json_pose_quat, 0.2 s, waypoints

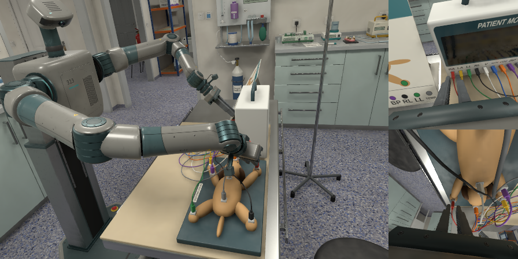R 834 -89 114, 21 65 -73, -95 31 -1, 18. L 700 360 100, 71 0 -71, 1 -100 0, 18. Base. Camera 899 -872 641, -29 85 -44, 96 27 -10
{"right": {"position": [0.834, -0.089, 0.114], "rotation": [0.298, -0.549, 0.751, 0.213], "gripper": 0.018}, "left": {"position": [0.700, 0.360, 0.100], "rotation": [0.001, -0.924, -0.003, -0.382], "gripper": 0.018}, "base": [0.000, 0.000, 0.000]}

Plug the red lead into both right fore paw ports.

{"right": {"position": [0.820, -0.119, 0.160], "rotation": [0.237, -0.563, 0.772, 0.172]}, "left": {"position": [0.669, 0.360, 0.136]}, "base": [0.000, 0.000, -0.001]}
